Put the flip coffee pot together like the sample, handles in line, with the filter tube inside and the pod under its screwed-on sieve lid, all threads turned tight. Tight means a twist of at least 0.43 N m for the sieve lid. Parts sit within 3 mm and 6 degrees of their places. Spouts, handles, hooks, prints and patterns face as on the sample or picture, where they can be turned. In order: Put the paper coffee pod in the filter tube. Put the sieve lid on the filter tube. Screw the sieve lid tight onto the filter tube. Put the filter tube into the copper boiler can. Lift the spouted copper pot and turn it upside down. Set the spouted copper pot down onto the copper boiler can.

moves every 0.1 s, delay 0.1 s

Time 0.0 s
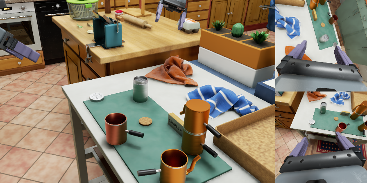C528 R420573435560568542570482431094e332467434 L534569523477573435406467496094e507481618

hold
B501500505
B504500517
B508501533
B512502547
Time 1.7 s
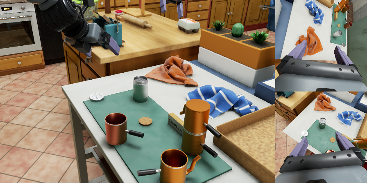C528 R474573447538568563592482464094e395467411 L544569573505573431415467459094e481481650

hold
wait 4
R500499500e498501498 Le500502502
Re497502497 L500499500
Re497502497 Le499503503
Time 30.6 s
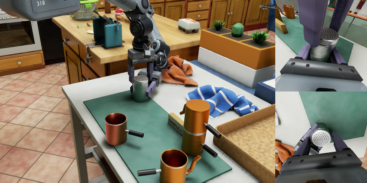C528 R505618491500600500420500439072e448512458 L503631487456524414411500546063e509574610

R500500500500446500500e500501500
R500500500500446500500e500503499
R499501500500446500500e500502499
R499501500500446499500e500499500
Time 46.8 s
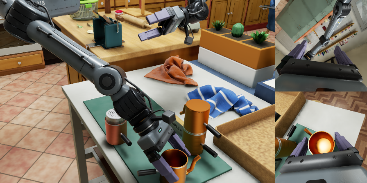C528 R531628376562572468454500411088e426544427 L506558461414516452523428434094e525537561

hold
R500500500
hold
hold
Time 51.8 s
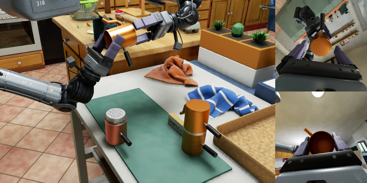C528 R484557448553419527549503413073e381578423 L495561454413515453523428434094e522544558

L494501496
hold
L499500500
L499500500500500501473
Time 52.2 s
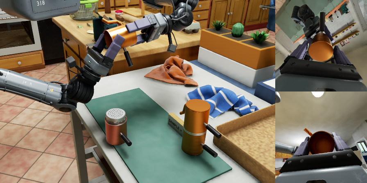C528 R484557449553419527549503413073e381578423 L491561452413515453523428434086e521547557

hold
hold
hold
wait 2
B500500495
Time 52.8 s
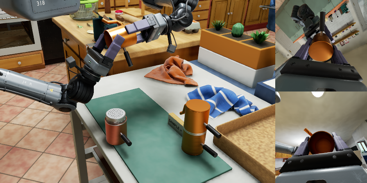C528 R484557449553419527549503413073e381578423 L491561452413515453524428434072e521547557

B500500481
B500500464
B500500450
B500500443
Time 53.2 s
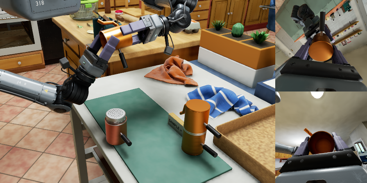C528 R477557442555419523542503409073e369578425 L483561445410515460518428433072e522547545

B500500445
B500500455
B500500472
hold
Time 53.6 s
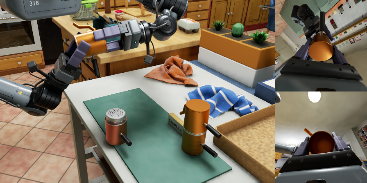C528 R461557432557419515528503404073e355578429 L468561434405514473509428431072e521547530

hold
R501500500500500500521 B500500500
hold
hold
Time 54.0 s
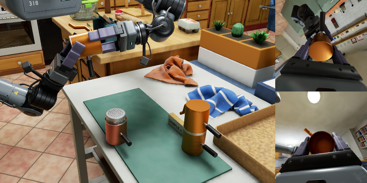C528 R460557431558419514527503404073e353578430 L467561433404515475507428431072e521547528

hold
hold
hold
hold
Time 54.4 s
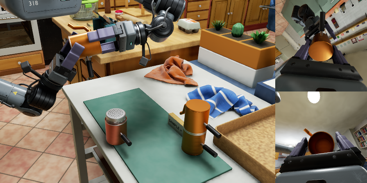C528 R459557431558419514526503404094e353578430 L466562433404515475507428431072e521547527

R495501499
R488502497e486504505
R475504494e473507510
R462506491e462506513
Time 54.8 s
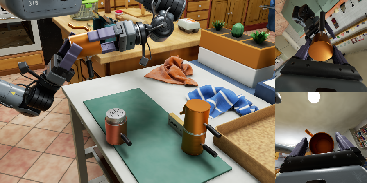C528 R455557430558419514526503404094e346579432 L466561433404515475507428431072e521547527

R458506490500501502500e458498509 L499501500500501499500
R461505492501502505500 L500503499499502496500
R467503494502503509500 L502507498499503492500
R474502497503505512500 L504511498499504488500
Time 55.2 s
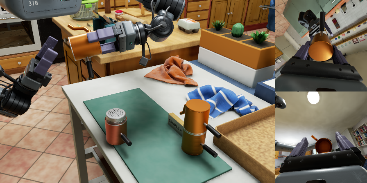C528 R438560426563423511524505403094e327574434 L466563432405519477502428431072e521543525

R477503500503506514500 L504513498499506486500
R478503501503506516500 L505514499499506484500
R478503500504506516500 L505514498498506484500
R477503501504506516500 L506515498499506484500
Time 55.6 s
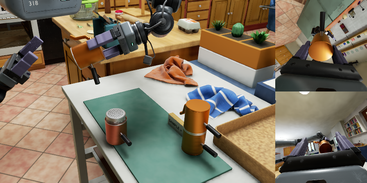C528 R429561426577437503514513402094e313561434 L468568432409537483483428432072e519533520

R477503501503506516500 L506514499499506484500
R477502500503506516500 L506514498499506484500e490474488
R478503501503506515500 L506514498499506484500
R479503501503506514500 L507514498498506483500
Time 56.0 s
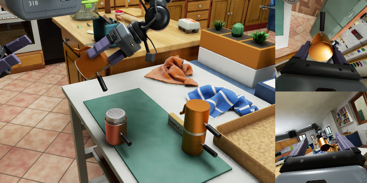C528 R418562426590458491500521402094e299541437 L471575431419558491460434436072e514522514

R484503500503504511500 L507514498498506484500
R489501500502502507500 L507513498499506484500
R495500500501501504500 L507513498499506484500
R498500500 L507512497499506484500
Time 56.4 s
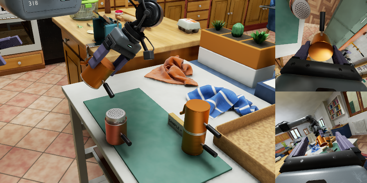C528 R411563426595475484490524403094e292526442 L474582430438579497436448444072e506513508

R499500500 L507512497499506484500
L508512497498506484500
L508512498498506484500
L508512498499506484500
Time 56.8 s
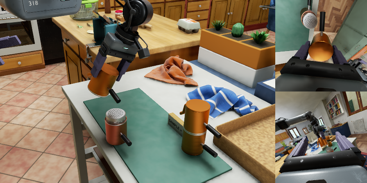C528 R410563426596476483489524404094e292525442 L477588429460591500420465451072e500508504

L508512497499506484500
L508512497499506484500
R500500500500500501500 L507510497499506484500
L507510497498506485500
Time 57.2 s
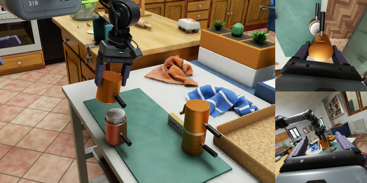C528 R410563426596476483489524404094e292525442 L481593428480598501411483459072e495507501

L506508498499504488500
L504504499500502493500
L502501499500502497500
L501500499499501498500
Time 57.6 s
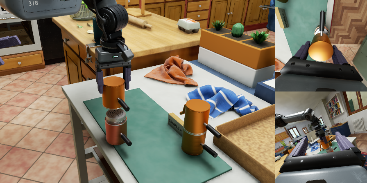C528 R410563426596476483489524404094e292525442 L483596427499600501406499465072e489506499

hold
L500500500
hold
hold
L501502497501500500500
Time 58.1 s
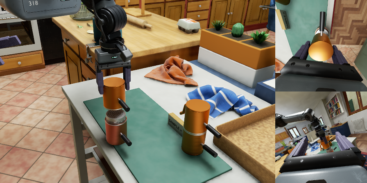C528 R410563426596476483489524404094e292525442 L483597427500600500406500466072e490506499

L501505494501499500500
R500500499 L501510492502499500500
L502513491502499501500
L501512493
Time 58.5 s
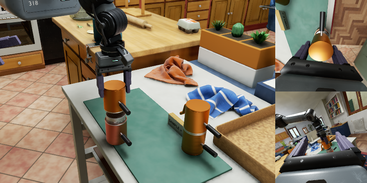C528 R410563426596476483489524404094e292525442 L484600424500600502406500465072e483511495

L501511497
L501512499
L500513500
L500512500
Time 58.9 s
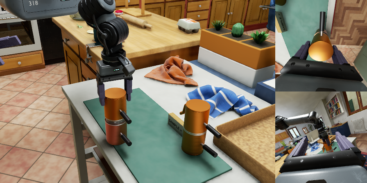C528 R410563426596476483489524404094e292525442 L484605423499600503407500464072e482514494

L500511500
L500510500
L500512501
hold
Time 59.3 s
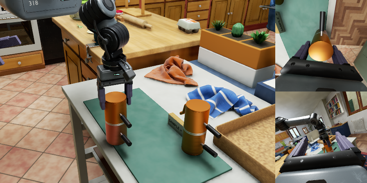C528 R410563426596476483489524404094e292525442 L484608423499600503407500464072e481516494

hold
L500506501
L500501500500500499516
L500500500
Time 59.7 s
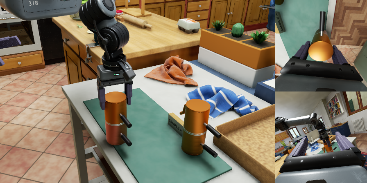C528 R410564426596476483489524404094e292525442 L484608423499600503407500464072e481516494

hold
hold
hold
hold
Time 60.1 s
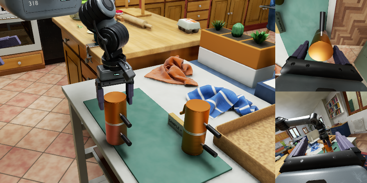C528 R410563426596476483489524404094e292525442 L484608423499600503407500464088e481516494

L500499500
L500492500
L500483500
L500473502498500500500
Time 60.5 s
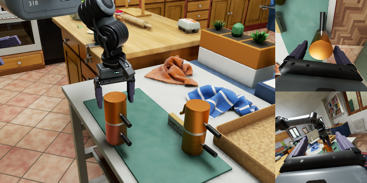C528 R410563426596476483489524404094e292525442 L484604423500600503407500464088e481514494

L499467507496500499500
L499471514492500498500
L497478520487500498500
L495482523484500497500
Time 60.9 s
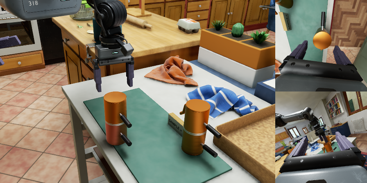C528 R410563426596476484489524404094e292525442 L484591428502599489407498464088e498502505

L494485524484500497500
L494490519488501498500
L496494513492501499500
L498497507496500500500
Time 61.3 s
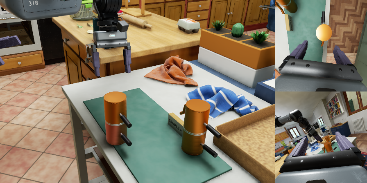C528 R410563426596476484489524404094e292525442 L482586436506595470406495465088e512497518

L499499503
L499500501500500500500
hold
hold
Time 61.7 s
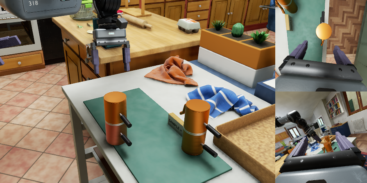C528 R410563426596476483489524404094e292525442 L481586437506595469407495465088e513497519

hold
hold
hold
hold
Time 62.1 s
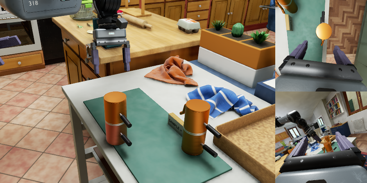C528 R410563426596476483489524404094e292525442 L481586437506595469407495465088e513497519

hold
hold
hold
hold
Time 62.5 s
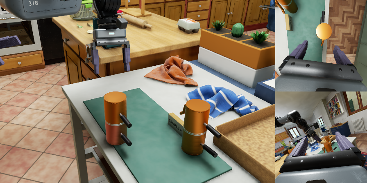C528 R410563426596476483489524404094e292525442 L481586437506595469407495465088e513497519

done
